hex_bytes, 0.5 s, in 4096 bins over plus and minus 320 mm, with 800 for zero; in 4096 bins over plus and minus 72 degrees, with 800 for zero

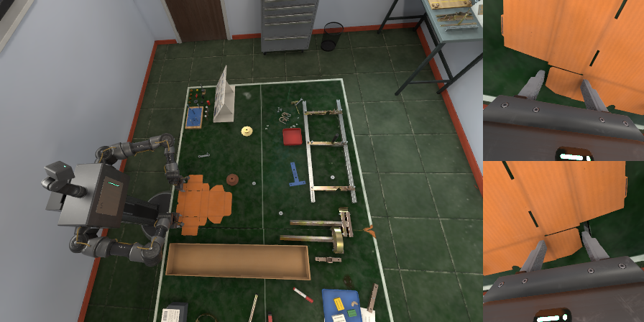R -650 1570 143, 0 100 5, -12 5 -99, 69. L -644 1570 417, 0 100 -4, 8 -4 -100, 71. Base. Camera 1584, -10 93 37, 99 10 0

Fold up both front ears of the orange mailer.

8087D37F07E67778075F880082F7EC80D77D8015D2800800800
